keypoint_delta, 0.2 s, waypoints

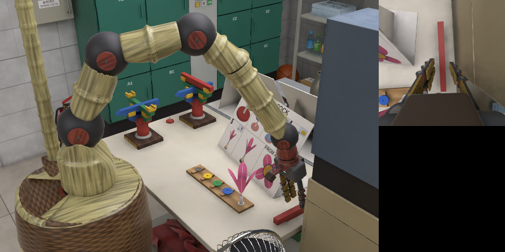R 327 913 1165, 24 96 16, 55 0 -84, 42. Base. Camera 983, -1 47 88, 100 3 0

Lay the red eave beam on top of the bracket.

R502514501 B500500500
